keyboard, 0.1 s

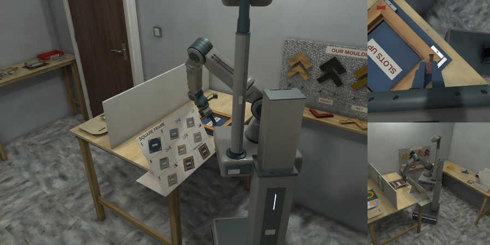R 146 891 1555, 49 87 7, 22 -5 -97, 10. Base. Camera 972, -2 50 87, 100 4 0

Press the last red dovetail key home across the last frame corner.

> d5 f11 s1 e1 x9
